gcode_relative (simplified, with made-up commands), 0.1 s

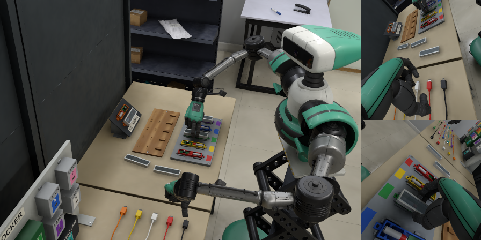R 402 -204 874, 1 3 -100, 24 97 4, 25, tips 15 27 124, 23 67 125, 6 67 124, -10 43 56, -22 41 51. L 489 311 959, 0 0 -100, -17 98 0, 25, tips 16 -19 106, 16 -74 108, 7 -44 74, -10 -40 66, -21 -39 59. Base. Camera 578 1225 1946, -6 -82 -57, -100 3 6

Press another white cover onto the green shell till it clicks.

T1 G91 G1 X0.1 Y0.1 Z-1.9 A0.0 B0.0 C0.0 S10.1
T2 G91 G1 X0.0 Y0.0 Z0.0 A0.0 B0.0 C0.0 S25.2
